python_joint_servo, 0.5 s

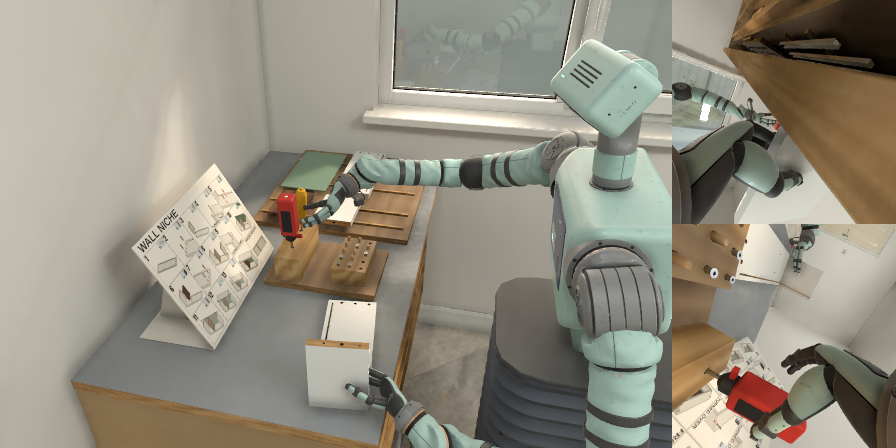R joints 44 48 -28 74 132 -47 -127, 655 -225 190, 90 26 -36, -25 97 7, 75, tips 13 -5 105, 20 83 105, 5 83 105. L joints -7 22 -20 99 -19 32 -81, 443 183 70, 95 10 31, -11 99 0, 13, tips 13 -23 104, 20 -49 105, 4 -49 105. Torso joints 273. Base. Camera 268 936 912, 22 -82 -52, -97 -25 -2
right.servo_j([0.773, 0.843, -0.493, 1.284, 2.311, -0.825, -2.219])
right.gripper.move(0.075)
right.move_thumb(0.013, -0.005, 0.105)
right.move_index(0.020, 0.083, 0.105)
right.move_middle(0.005, 0.083, 0.105)
left.servo_j([-0.128, 0.388, -0.341, 1.729, -0.330, 0.556, -1.422])
left.gripper.move(0.013)
left.move_thumb(0.013, -0.023, 0.104)
left.move_index(0.020, -0.049, 0.105)
left.move_middle(0.004, -0.049, 0.105)
torso.move(0.273)
base.move(0.000, 0.000, 0.000)

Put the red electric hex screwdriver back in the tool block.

right.servo_j([0.773, 0.843, -0.493, 1.282, 2.312, -0.826, -2.219])
right.move_thumb(0.012, -0.005, 0.105)
left.servo_j([-0.126, 0.389, -0.341, 1.730, -0.329, 0.556, -1.420])
left.gripper.move(0.028)
left.move_thumb(0.012, -0.015, 0.104)
left.move_index(0.019, -0.059, 0.105)
left.move_middle(0.006, -0.060, 0.105)
